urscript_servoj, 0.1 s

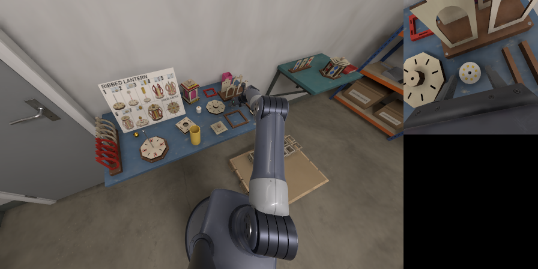R joints -12 77 37 25 40 -45, 782 210 21, 40 36 -84, 66 -75 0, 69. Torso joints 503. Base. Camera 9 179 716, 52 19 -83, 35 -94 0
servoj([-0.2024, 1.3384, 0.6399, 0.4327, 0.7040, -0.7863])
rq_move(96)
set_torso([0.503])
set_base([0.000, 0.000, 0.0000])

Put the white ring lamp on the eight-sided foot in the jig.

servoj([-0.2016, 1.3455, 0.6383, 0.4358, 0.6983, -0.7908])
set_base([0.000, 0.000, 0.0001])
